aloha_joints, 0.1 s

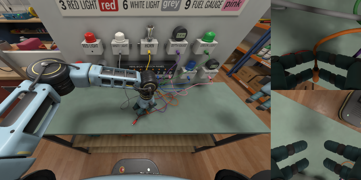R joints 126 99 -105 105 -90 112 71, 344 -511 166, -1 0 -100, -43 90 1, 26, tips 19 -21 109, 19 21 109, -19 21 109, -19 -20 109. L joints 97 8 -101 97 -84 79 29, 389 -52 44, 0 0 -100, 53 -85 0, 0, tips 19 7 108, 19 -8 108, -19 -11 108, -19 11 108. Torso joints 644. Base. Head 0 48. Camera 132 -3 502, 67 0 -74, 0 -100 0
[1.694, 0.143, -1.770, 1.687, -1.469, 1.373, 0.514, 0.00, 0.019, 0.007, 0.108, 0.019, -0.008, 0.108, -0.019, -0.011, 0.108, -0.019, 0.011, 0.108, 2.201, 1.735, -1.829, 1.827, -1.572, 1.956, 1.236, 0.23, 0.019, -0.021, 0.109, 0.019, 0.021, 0.109, -0.019, 0.021, 0.109, -0.019, -0.020, 0.109, 0.644, 0.000, 0.000, 0.000, -0.001, 0.838]

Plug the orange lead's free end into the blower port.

[1.784, 0.176, -1.722, 1.680, -1.369, 1.442, 0.964, 0.00, 0.019, 0.000, 0.102, 0.019, 0.003, 0.099, -0.019, -0.001, 0.100, -0.019, 0.000, 0.100, 2.200, 1.736, -1.830, 1.827, -1.573, 1.954, 1.235, 0.23, 0.019, -0.021, 0.109, 0.019, 0.021, 0.109, -0.019, 0.021, 0.109, -0.019, -0.020, 0.109, 0.644, 0.000, 0.000, 0.000, -0.003, 0.837]
